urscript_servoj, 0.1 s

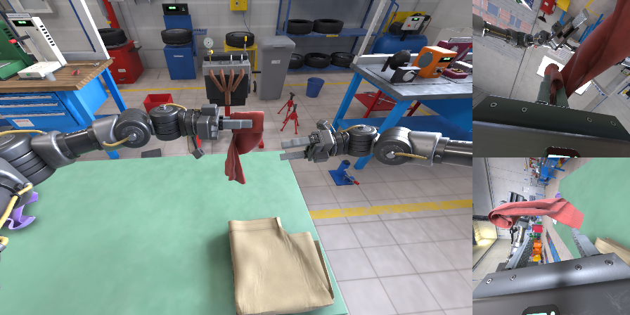R joints 94 53 -117 103 7 40 -36, 528 -146 1137, 0 98 -20, 38 -18 -91, 77. L joints 79 36 -84 106 -5 20 -85, 527 -28 1240, 0 -100 0, 97 0 -24, 7. Torso joints 808. Base. Head 0 45. Camera 132 0 1507, 71 0 -71, 0 -100 0
servoj([1.6384, 0.9285, -2.0418, 1.7901, 0.1143, 0.7022, -0.6254]) # right
rq_move(76) # right
servoj([1.3870, 0.6320, -1.4581, 1.8532, -0.0938, 0.3479, -1.4832]) # left
rq_move(239) # left
set_torso([0.808])
set_base([0.000, 0.000, 0.0000])
set_head([0.0001, 0.7847])

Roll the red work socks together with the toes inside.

servoj([1.5377, 0.9106, -2.0596, 1.7330, 0.2718, 0.7505, -0.7914]) # right
servoj([1.3997, 0.6347, -1.4920, 1.8538, -0.0635, 0.3500, -1.7325]) # left
rq_move(244) # left
set_torso([0.811])
